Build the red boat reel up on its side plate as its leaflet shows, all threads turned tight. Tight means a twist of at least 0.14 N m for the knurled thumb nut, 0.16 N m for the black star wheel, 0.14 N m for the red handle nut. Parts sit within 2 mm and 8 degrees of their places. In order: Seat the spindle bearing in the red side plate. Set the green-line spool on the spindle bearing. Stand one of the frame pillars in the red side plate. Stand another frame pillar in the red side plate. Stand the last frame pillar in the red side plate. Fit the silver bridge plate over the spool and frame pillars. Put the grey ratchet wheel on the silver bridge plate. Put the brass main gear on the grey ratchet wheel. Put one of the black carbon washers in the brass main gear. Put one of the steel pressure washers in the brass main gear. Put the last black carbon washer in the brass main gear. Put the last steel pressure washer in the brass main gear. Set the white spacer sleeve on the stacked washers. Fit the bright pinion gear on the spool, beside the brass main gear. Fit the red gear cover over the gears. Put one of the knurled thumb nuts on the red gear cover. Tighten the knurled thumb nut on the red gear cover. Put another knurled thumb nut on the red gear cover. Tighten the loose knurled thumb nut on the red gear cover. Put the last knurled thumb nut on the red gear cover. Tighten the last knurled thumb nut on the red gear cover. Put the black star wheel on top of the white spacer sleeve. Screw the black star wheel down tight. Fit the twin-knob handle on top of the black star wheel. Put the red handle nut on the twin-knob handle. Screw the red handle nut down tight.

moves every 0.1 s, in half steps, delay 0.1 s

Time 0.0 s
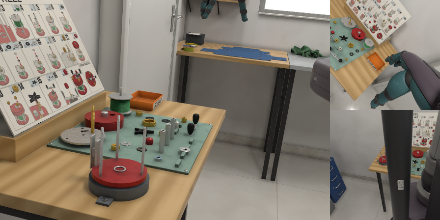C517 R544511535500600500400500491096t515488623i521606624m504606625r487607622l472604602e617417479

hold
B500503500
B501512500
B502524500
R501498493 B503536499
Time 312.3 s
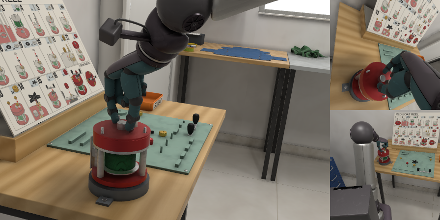C517 R486552407501600504434497575015t515526624i515568626m507543574r490540566l478539560e587470402

R503472500
R503478500
hold
R501494501
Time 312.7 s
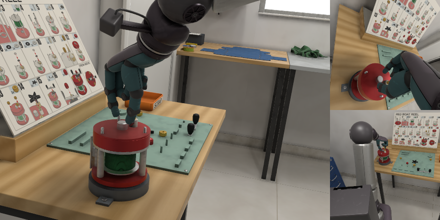C517 R486549407501600504434497575015t515526624i515568626m507543574r490540566l478539560e588469402

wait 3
Rt500499500i500501500
Rt500491502i499511502
Rt500478502i499524501
Rt500468500i500532499
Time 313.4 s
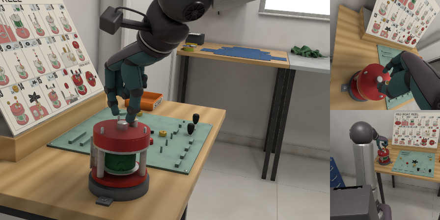C517 R486549407501600504434497575018t515524625i515571626m507544574r490540566l478539560e588469402

Rt500470497i501527496
Ri501515497
hold
hold
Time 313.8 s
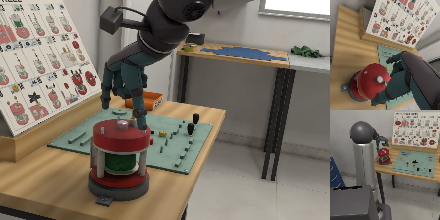C517 R486549407501600504434497575069t515490624i515604624m506544574r490540566l478539560e588469402

hold
R501476504t500511502i500489502
R500454514
R496434538499500501500t500514501i500487501
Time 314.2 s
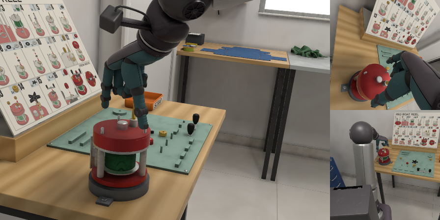C517 R485547407501600504434497575063t515493624i515599625m506544574r490540566l478539560e588469402

R493432569497500500500t500510496i500489493
R487454600496500501500t500509492i500490489
R484482623496500501500t500510486i501489483e496504538
R482518630496500501500t501510485i501490487
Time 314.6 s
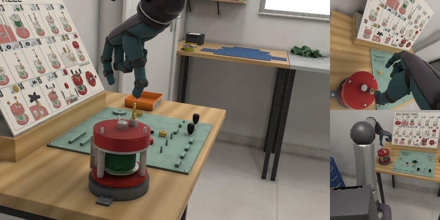C517 R484538417501600503434498575041t515508620i515583617m506544574r490540566l478539560e591468404

R482550627496500501500t501512489i501490493
R485582610t500506496i499501500
R490606589t500504498i500499499m500500499r500500499l501500499
R493624564499498501500t501504499i501495500m499500500r500500501l501500500
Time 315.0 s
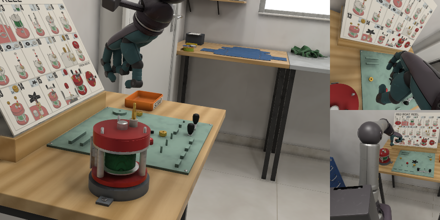C517 R481546436501600501434500575025t516519607i516575609m506544574r490540566l478539560e587470410

R496632544i501494499
R498626530499500501500m500500501r500500501
R500612517i500499500
R501588507t500501500
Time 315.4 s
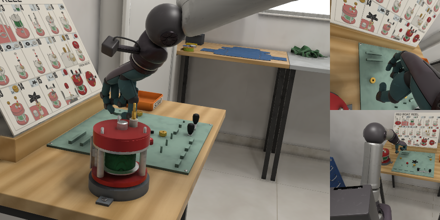C517 R480566443500600500434500575019t517523606i517570608m506544574r490540566l479539560e580474414

R501566504t500499500i500499500e470518507
R503540500t500502499i501495498m500500498r500501498l500500499
Rt500501500i500498500m500500499r500500499
Ri500501500m500500501r500501500l499500500
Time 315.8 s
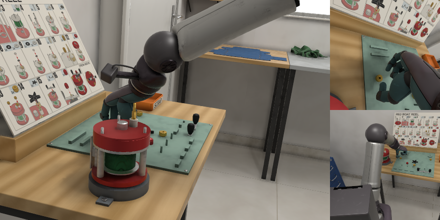C517 R480576444500600500434500575017t517524606i517567607m506544574r490540565l479539559e575477415

Rm500500501r500500501l500500501
hold
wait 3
R500516500
R500532500500498500500
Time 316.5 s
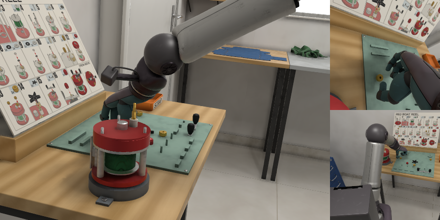C517 R480577444500600500434500575017t517524606i517570607m506544574r490540566l479539560e575477415

R500540500
R501536501
R503524500
hold
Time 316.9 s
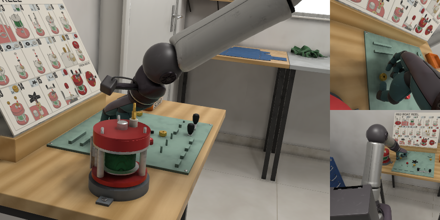C517 R480582444500600500433500574017t517524606i517570607m506544574r490540566l479539560e572479415

hold
Rt500505500i500495500
hold
Rt501504500
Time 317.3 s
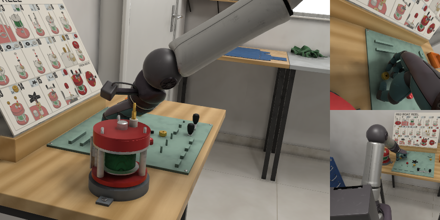C517 R480584444500600500433500574016t517525606i517569607m506544574r490540566l479539560e571479414

Rt501502500i501495500
hold
Rt500502500i501495500
Rt500503500i500495500
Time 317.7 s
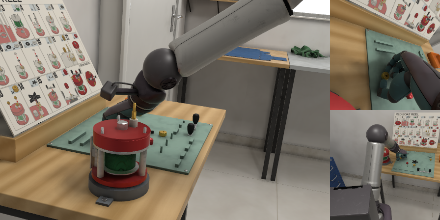C517 R480584444500600500433500574009t518530606i518563608m506544574r490540566l479539560e571479414

Ri500498500
Rt500500499i500499499l500500499
Rt500502498i501497498m500500497r500500497l500500497
Rt500503498i501496498l501500497
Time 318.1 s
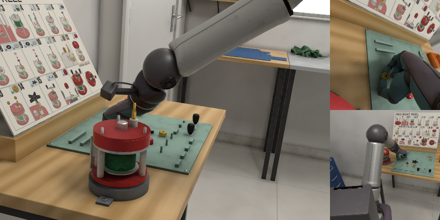C517 R480583444500600500433500574007t518531607i518561608m506544574r490540566l479539560e571479414

Rt501504498i501495498m500500497r500500497
Rt500504499m500500497r500500497l501501497
Ri500494498m500500497
Rm500500497r500500497
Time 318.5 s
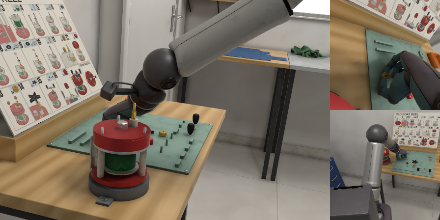C517 R480584444500600500433500574005t518532606i519560608m506544571r490540563l479539556e571479414

Rm500500497r500500497l500500498
hold
Rm500500497r500501497l500500498
hold
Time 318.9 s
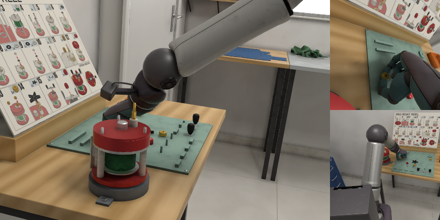C517 R480583444500600500433500574005t518532607i518560608m506544567r490540559l479540553e571479414

R501496501m500500497l500501498
R503482500
R501462499m500501498r499501499
R501434496500498500500
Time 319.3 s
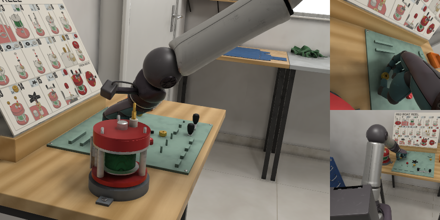C517 R480582444500600500433500574005t518532607i518560608m506544563r490541557l478541551e572479415

R501412490500496500500
R502390479500490500500i501495497r500502499l500501500
R502376465500484500500
R500374443500476500500
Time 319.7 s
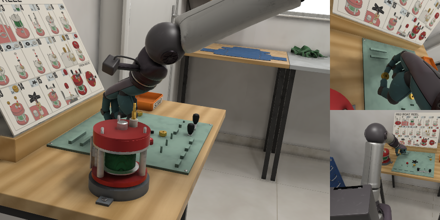C517 R480569442500600500431500573006t518532607i518560608m506545563r490543556l478542551e577476414

R500380426499470499500
R499396408499462499500
R498412395500456500500e542482497
R499432388500452500500
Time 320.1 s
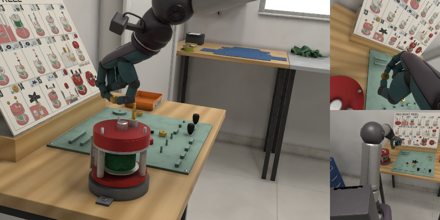C517 R479551430500600500420500560005t518532607i518560608m506545563r490543556l478542551e586471413

R500450384500450500500
R499468383500450500500
R499488385500452500500
R499516402499458501500
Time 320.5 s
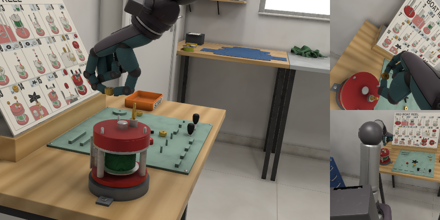C517 R479544413500600501407500538005t518532607i518560608m506545563r490543556l478542551e591469412

R500538421499466501500
R500550449497478500500
R502546470499486499500
R501532487
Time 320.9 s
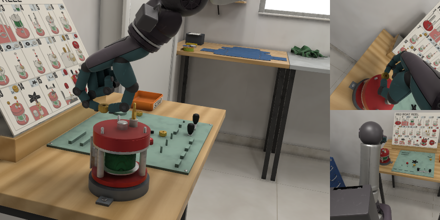C517 R478549401500600500402500521005t518532607i518560608m506545563r490543556l478542551e589469412

hold
R503506500
hold
hold
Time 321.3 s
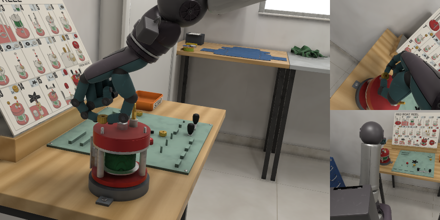C517 R478552400501600500402501519005t518532607i518560608m506545563r490543556l478542551e588470412

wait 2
R501500501
R501502501
R501506501
R501508501
R501510501
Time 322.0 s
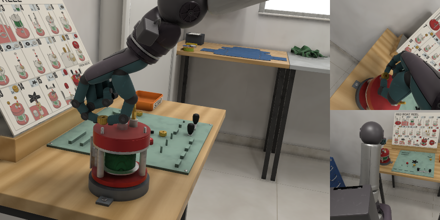C517 R478553400501600500402501519005t518532607i518560608m506545563r490543556l478542551e588470412

R501512501
R501512501
R503512500t500503498i501496498
R503508500t500501500i500499500
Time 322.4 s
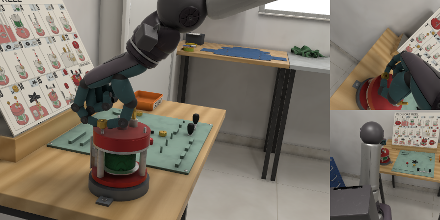C517 R478555400501600500402501519005t518532607i518560608m506545563r490543556l478542551e587470412

Rt500499500i500501500
Rt500496500i500503500
Rt500494500i500504499
hold
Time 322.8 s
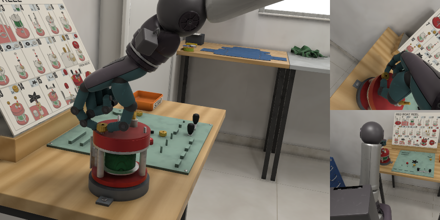C517 R478556400501600500402501519008t518531607i518562608m506545563r490543556l478542551e587471412

Rt500498500i499503500m500500502r500499501l500499501
Rm500499506r500500503l500500503
Rr500499504l500499504
Rm500500506r500497505l501497504
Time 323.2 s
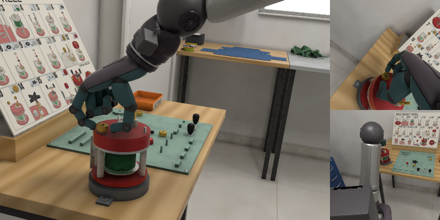C517 R478556400501600500402501519014t518526607i517566608m506544565r490543557l478541552e587471412

Rt499501500m500500506r500498506l501498505
Rm500500505r500500504
Rr500501503
Rr500500502l500500502
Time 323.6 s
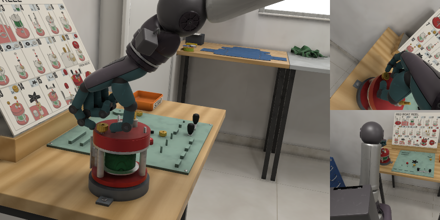C517 R478556400501600500402501519013t517527607i517566608m506544573r490541564l478539558e587471412

Rm500500501
R503500503i500499500r500499501
R508500511500502503500t500501500
R514502520
R504500527
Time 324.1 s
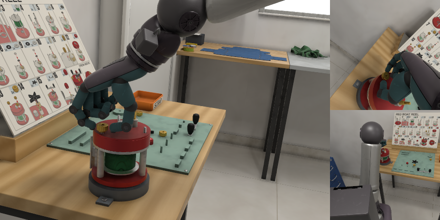C517 R479556400501600500402500519012t517527607i517566608m506544574r490540566l478539560e587470412

R490500527
R475498508
R470500484
R482500462
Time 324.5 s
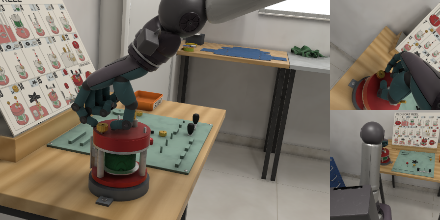C517 R478556404500600500402500520012t517528607i517566608m506543574r490540566l478539560e587471413

R499498453
R516498453t504502499
R530498465t507503499
R540498495
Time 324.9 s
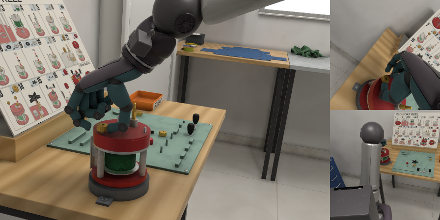C517 R477556398500600500402500520014t515526607i517566608m506544574r490540566l478539560e585471411

R542498523t501501500
R527498541t499500500
R508500551e507500524
R490502552t499499500
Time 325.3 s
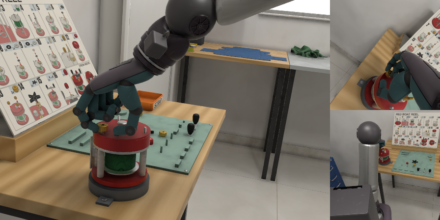C517 R481556397499600500402499519013t519529606i517570609m506544574r490540566l478539560e589469410

R473500535i500493498
R462498504
R462500479i500499500
R478500460
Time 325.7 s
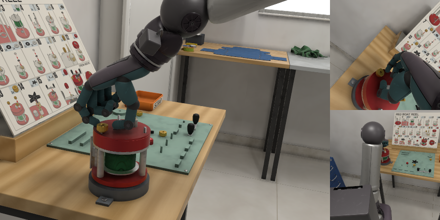C517 R478556404500600500402500520012t518528606i517565608m506544574r490540566l478539560e587471414

R497498452i500501500
R516498453t503502499
R528498463t505503499
R538498496t504503498
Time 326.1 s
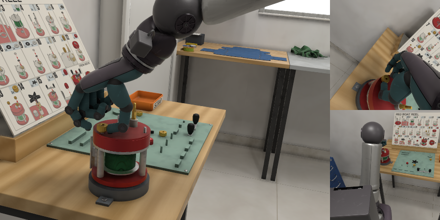C517 R477556398500600500402500520013t515527607i517566608m506544574r490540566l478539560e585471412

R541498521t501501500
R528498543t499500500
R508498551
R490500552t499499500i500495499
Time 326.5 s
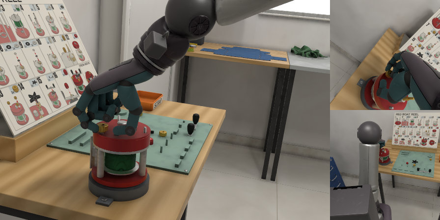C517 R481556398499600500402499519013t518529606i518570609m506544574r490540566l478539560e589469411

R474500534i500493498
R462500501
R462500479i500499500
R478500460i500501500
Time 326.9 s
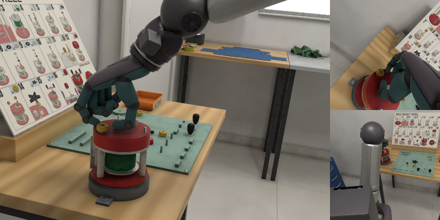C517 R478556404500600500402500520011t517528606i518565608m506544574r490540566l478539560e587470413

R496498453
R516498453
R528498466t505503499
R538498496t504503498
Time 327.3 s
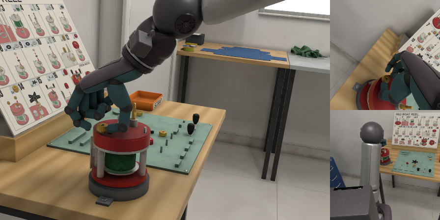C517 R477556398500600500402500520013t515527607i518566608m506544574r490540566l478539560e585471411

R542498523t501501499
R527498541
R508498551t499499501
R488500551i500495499
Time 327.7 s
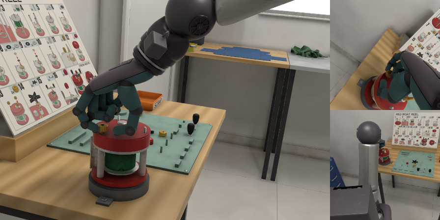C517 R481556398499600500402499519013t518529606i518570609m506544574r490540566l478539560e589469410

R473500535i500493498e476514524
R462500504
R463500480i500499500
R479500459i500501501
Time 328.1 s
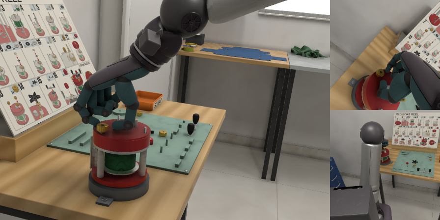C517 R478556404500600500402500520011t518528607i518565607m506544574r490540566l478539560e587471413

R497498452
R516498453t503502499
R528498463t505503498
R538498496t503503498
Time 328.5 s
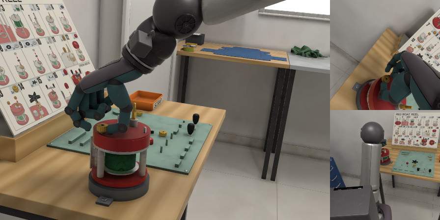C517 R477556398500600500402500520013t516527608i518566608m506544574r490540566l478539560e585471412

R542498523t501501499
R528498543t499500500
R508498551i500499499
R488502551i499495498
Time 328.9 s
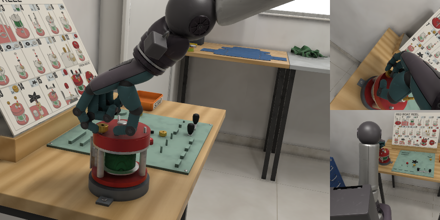C517 R481556398499600500402499519013t518529606i518570609m506544574r490540566l478539560e589469410

R474500534t500499500i500492497
R462500504i500497499
R462500479
R478500460i500501500
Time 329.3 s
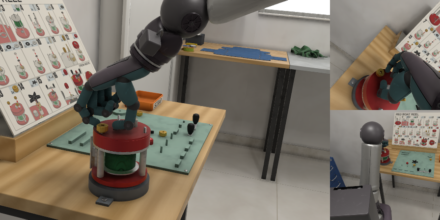C517 R478556404500600500402500520011t517528606i518565607m506544574r490540566l478539560e587470413

R497498452
R516498453t503502500
R530498465t505503499
R538498496t503503499
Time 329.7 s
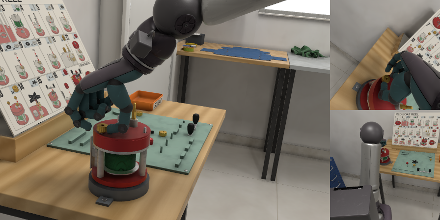C517 R477557398499600500402500520013t516527607i518566607m506544574r490540566l478539560e585471411

R540498523t501500500
R527498541t499500500
R508498551t499499500i500499500
R490500552
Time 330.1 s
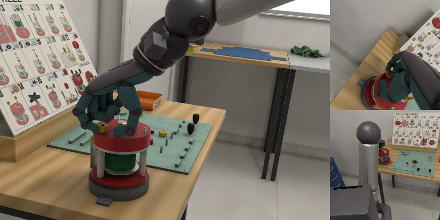C517 R481556398499600500402499519013t518529606i518569608m506544574r490540566l478539560e589469410

R474500537i500493499e476514524
R462500504
R462500479i500499500
R478498460
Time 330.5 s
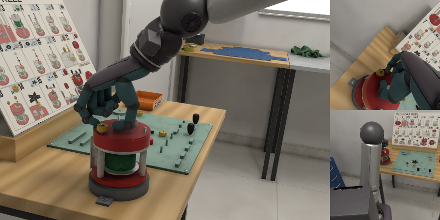C517 R478556404500600500402500520012t517528606i517565608m506544574r490540566l478539560e587471413

R497498452i500501500
R516498453
R530498465t505503499
R538498496t504503499
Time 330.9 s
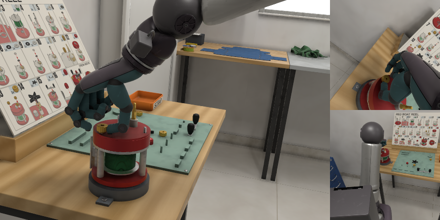C517 R477557398500600500402500520013t515527607i518565608m506544574r490540566l478539560e585471411

R541498524t501501500
R527498541
R508500551t499499500
R490502552
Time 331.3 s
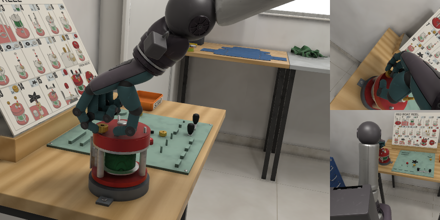C517 R481556398499600500402499519013t518529607i518570609m506544574r490540566l478539560e589469410

R474500534i500493498
R462498504
R462500479i500499500
R478500460
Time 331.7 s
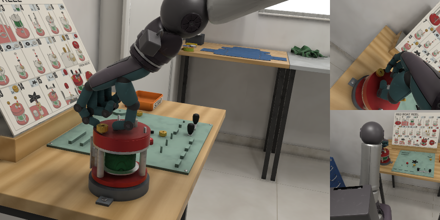C517 R478556404500600500402500520011t518528606i517565608m506544574r490540566l478539560e587470413

R495498452i500501500
R500498458t503502499
R499498467
Rt504503498
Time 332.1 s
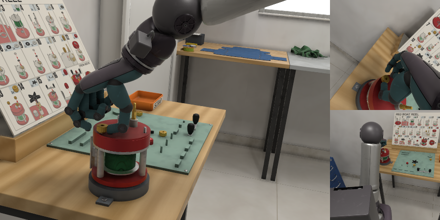C517 R476557398500600500402500520014t515526608i518566608m506544574r490540566l478539560e585471411

Rt501501499
Rt499500500
hold
R506498500
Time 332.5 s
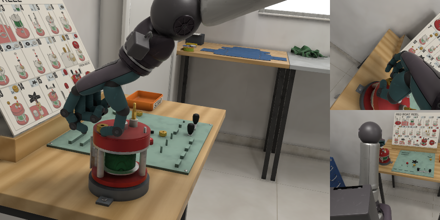C517 R476557397500600500402500520011t518529606i518566608m506544574r490540566l478539560e584471410

R517498497
R531498497
R541498510
R539498526
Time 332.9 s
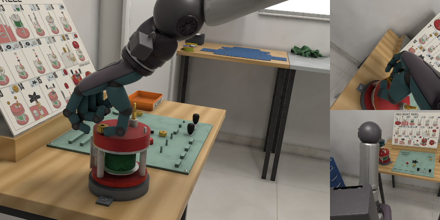C517 R477557396499600500402499520011t517528606i518566608m506544574r490540566l478539560e586471410

R525500543
R508500551
R490502549i500495499
R473500532i500493498e473514524
